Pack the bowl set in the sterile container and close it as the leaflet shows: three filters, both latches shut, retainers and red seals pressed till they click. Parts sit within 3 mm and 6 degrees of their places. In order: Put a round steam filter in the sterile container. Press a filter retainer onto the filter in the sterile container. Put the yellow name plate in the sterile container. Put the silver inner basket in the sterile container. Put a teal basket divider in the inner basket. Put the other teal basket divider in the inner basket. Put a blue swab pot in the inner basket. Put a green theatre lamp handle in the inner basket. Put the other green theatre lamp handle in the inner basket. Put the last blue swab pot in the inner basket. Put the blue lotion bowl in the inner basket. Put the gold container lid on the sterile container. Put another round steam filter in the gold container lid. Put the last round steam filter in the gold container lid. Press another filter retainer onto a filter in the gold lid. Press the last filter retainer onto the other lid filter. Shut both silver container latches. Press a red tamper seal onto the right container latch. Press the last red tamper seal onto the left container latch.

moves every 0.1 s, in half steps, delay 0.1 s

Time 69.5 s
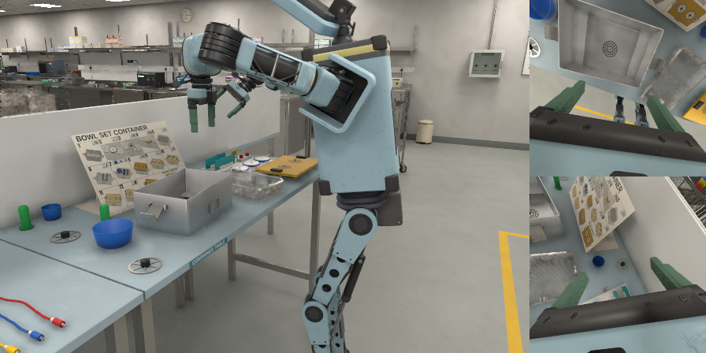C516 R452551680430567475436456562110e560521726 L450553568499600500531500595110e475493495

R572500537491534456500
R571494533495532458500e518470504
R573490532498530461500
R571488529498528466500
R571490529498528466500
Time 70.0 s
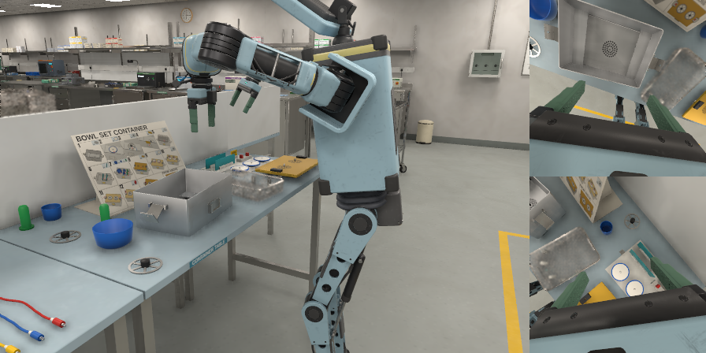C516 R471551690456589486447486583110e565514727 L450553568499600500531500595110e476492495

R568484525501526469500
R563482522503524472500
R560482519503522475500
R556482517503520478500
R551484516504518479500e514484502
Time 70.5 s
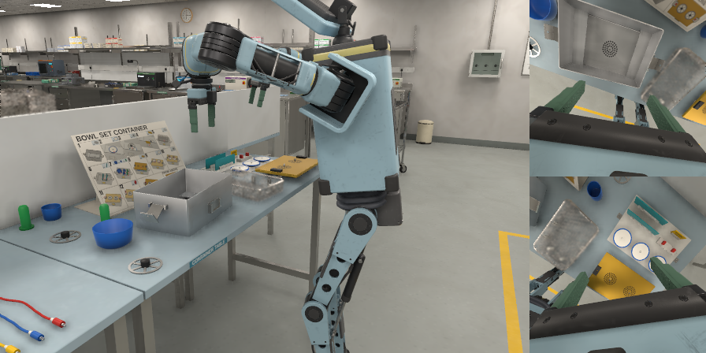C516 R489547696479598494466498594110e570511728 L450553568499600500531500595110e475492495

R544486514502516480500
R540486512502512483500
R533486510505510486500
R528488506504510489500
R522492506501508492500
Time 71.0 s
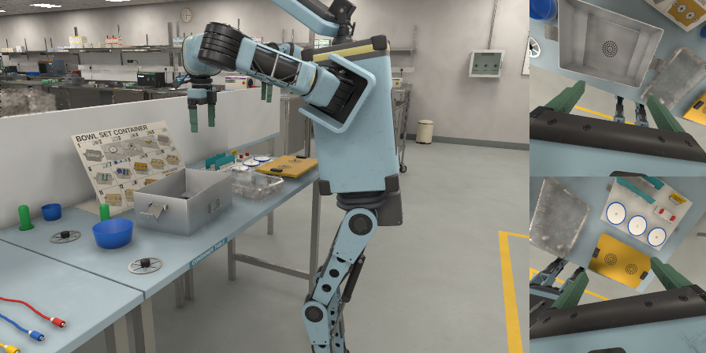C516 R501543699495600499480500598110e573508728 L450553568499600500531500595110e475492495

R515494506501504494500
R508496504502502496500
R503498500
hold
hold
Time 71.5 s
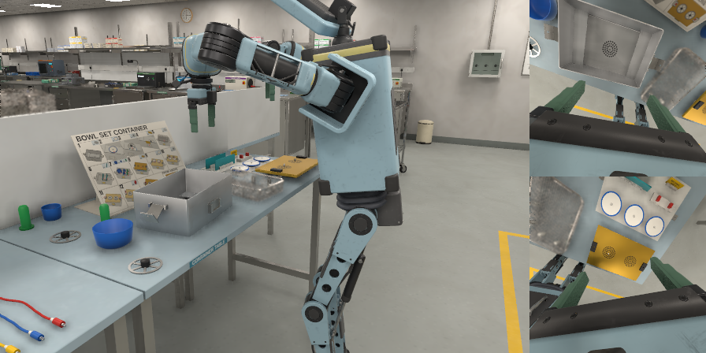C516 R505542700500600500484500599110e573508729 L450553568499600500531500595110e475492495

hold
R494514525500498500500
R489528551500494500500
R485544575500490500500
R482556588498490501500
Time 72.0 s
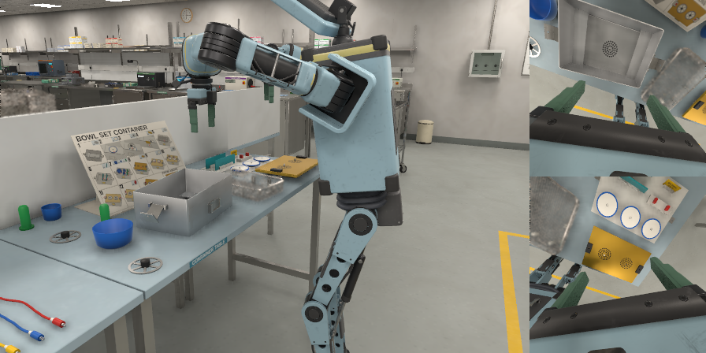C516 R503546707500600500481500598110e574509729 L450553568499600500531500595110e475492495

R481568589498488501500
R483572585501488502500
R485580578503488500500e498516501
R485584572501490502500e493516501
R487590564501490502500e489522499
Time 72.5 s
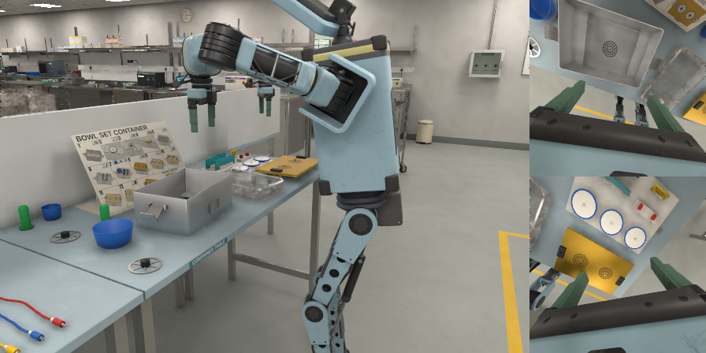C516 R498565730500600500470500595110e576515730 L450554568499600500531500595110e475493495

R489596557501490502500e486526498
R489602547501490502500e480528498
R490610539500490500500e476532496
R491606527500492503500
R494602518501494502500
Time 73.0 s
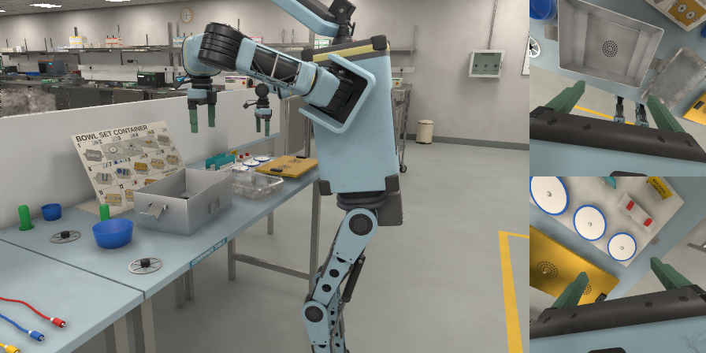C516 R495592743500600500462500592110e571522729 L450553568499600500531500595110e475493495

R497586510501496502500
R497560502
R498532501501498502500
R500516500
hold
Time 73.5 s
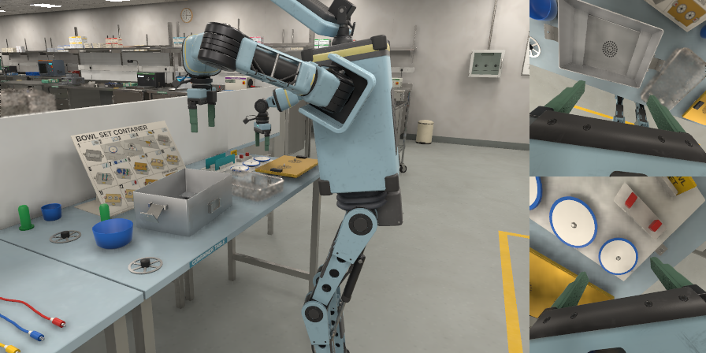C516 R495609745499600500459499591110e567529727 L450553568499600500531500595110e475492495

hold
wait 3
R500520500
R500542500
R500554500
R498550501
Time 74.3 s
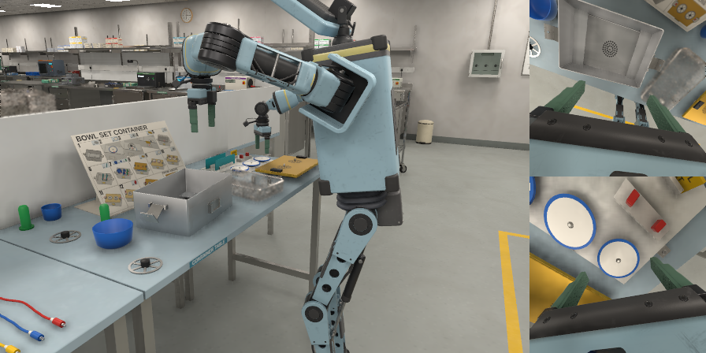C516 R495613745499600500459499591110e565531727 L450553568499600500531500595110e475493495

R500542500
R500530500500500500500
R500514500e490500497
R500506500
hold
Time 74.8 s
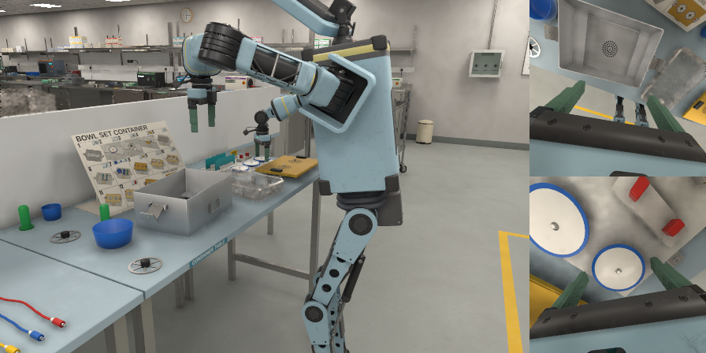C516 R495623745499600500459500591110e562535725 L450553568499600500531500595110e475492495

hold
R500498500500500500475
R500498500
hold
hold
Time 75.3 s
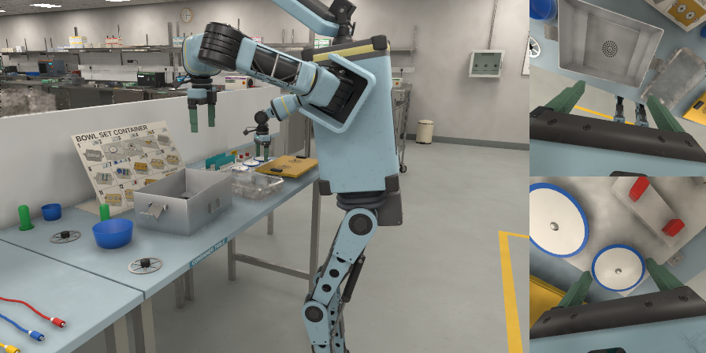C516 R495623745499600500459499591090e562535725 L450553568499600500531500595110e475492495

hold
hold
R500478500
R500454500
R498430494
R496420485
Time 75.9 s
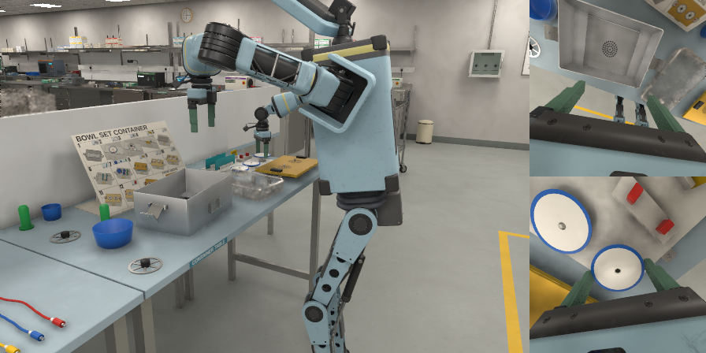C516 R495616745499600500459499591089e564533726 L450553568499600500531500595110e475492495

R492414473499502498500
R487414457
R482422441500502500500
R477434429e493472501
R474446419e482474496
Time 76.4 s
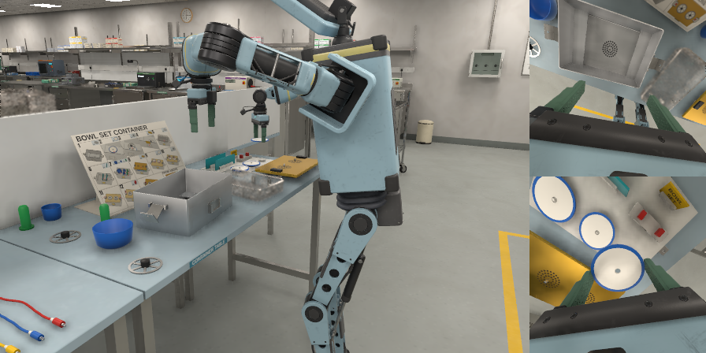C516 R491594734498600500460499592089e568525728 L450553568499600500531500595110e475492495

R472454413499502498500
R471462408
R472472405
R470476404500502500500
R468478403e451488483
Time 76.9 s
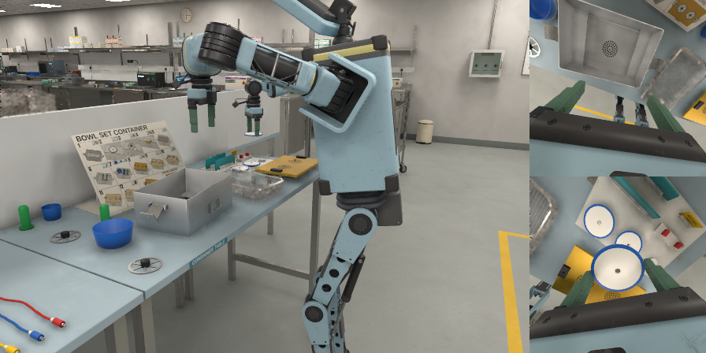C516 R484584710499600500461500592089e561521726 L450554568499600500531500595110e475492495

R470482407
R473484410
R478486426498502501500
R484492447
R492496473
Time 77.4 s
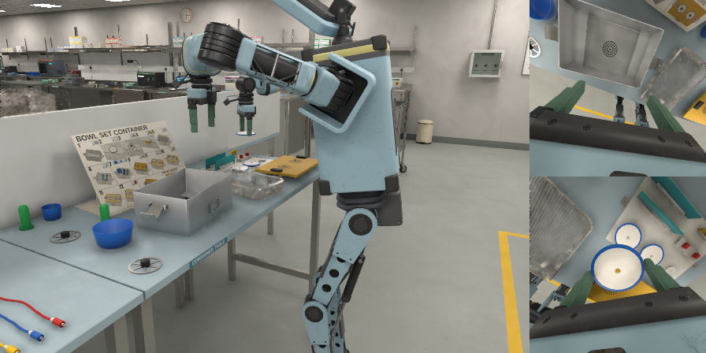C516 R477579686499600500463500593089e547519720 L450553568499600500531500595110e475492495

R498498491
hold
R500500500
B500500501
B502500507
B505499518
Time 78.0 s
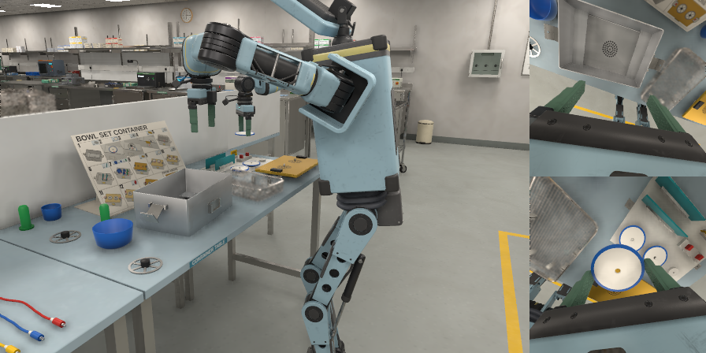C516 R477579685499600500463500593089e546519720 L450553568499600500531500595110e475492495

B508498532
B511497545
B514497556
B516497564
B518497570
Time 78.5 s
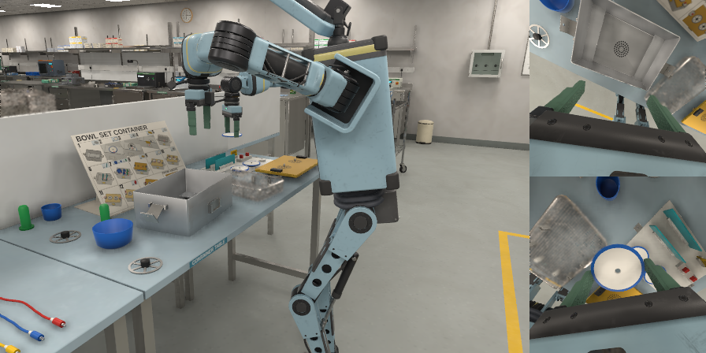C516 R460579674499600499451500587089e524519718 L449553555499600500518500598110e484493486

B519496575
B519496576
B519497575
B518497571
B516497565
